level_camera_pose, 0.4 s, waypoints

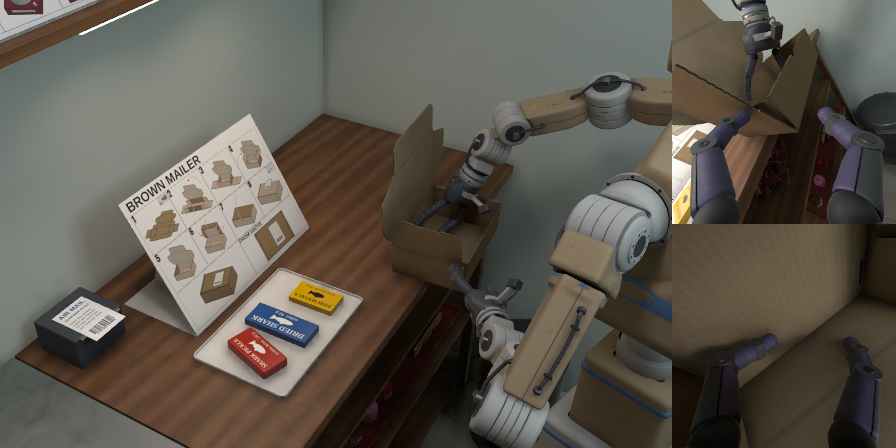R 229 1035 1407, -46 88 -13, -74 -46 -49, 77, tips 0 -16 143, 0 78 144. L 281 1001 1198, -7 17 98, 81 59 -5, 80, tips 0 49 146, 0 -48 146. Base. Camera 1058, 0 58 81, 100 0 0
R557759602454588487426454451077t500500500i500500500 L570750549493517598581559495080t500500500i500500500 B500500500

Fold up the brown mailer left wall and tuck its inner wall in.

R558761601454588486426454451097t500483505i500503498 L570740557493520598569571491080i500500501
